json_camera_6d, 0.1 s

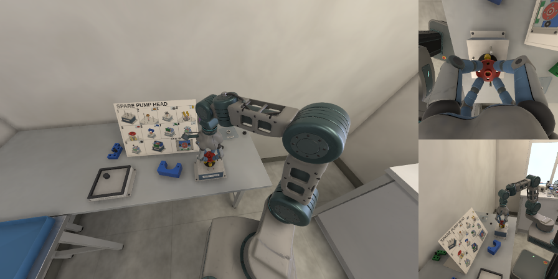R 1 69 653, 0 66 75, 60 -60 53, 37, tips 0 -29 156, 28 0 156, 0 28 156, -28 0 157. Base. Head 12 49. Camera 1540, 0 -66 -75
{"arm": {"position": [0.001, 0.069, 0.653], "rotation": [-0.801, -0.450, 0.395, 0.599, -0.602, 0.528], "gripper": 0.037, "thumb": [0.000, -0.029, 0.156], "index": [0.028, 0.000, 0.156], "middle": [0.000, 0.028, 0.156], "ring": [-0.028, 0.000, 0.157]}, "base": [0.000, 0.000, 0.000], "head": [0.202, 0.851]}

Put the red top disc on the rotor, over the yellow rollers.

{"arm": {"position": [0.002, 0.073, 0.655], "rotation": [-0.810, -0.440, 0.387, 0.586, -0.610, 0.534], "gripper": 0.023, "thumb": [0.000, -0.017, 0.151], "index": [0.009, 0.000, 0.147], "middle": [0.000, 0.008, 0.147], "ring": [-0.008, 0.000, 0.148]}, "base": [0.000, 0.000, 0.000], "head": [0.201, 0.850]}
